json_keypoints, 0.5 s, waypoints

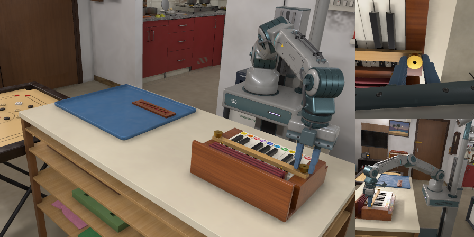R 616 426 115, 1 0 -100, -11 99 0, 26. Base. Camera 1399 657 551, -70 -60 -39, -66 75 4
{"arm": {"points": [613.8, 426.4, 235.3, 618.0, 403.6, 115.4, 613.1, 449.1, 115.3]}, "base": [0.0, 0.0, 0.000]}

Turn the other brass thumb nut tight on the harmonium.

{"arm": {"points": [613.5, 426.4, 235.1, 608.9, 418.8, 115.0, 622.3, 433.7, 115.2]}, "base": [-0.1, 0.0, 0.000]}
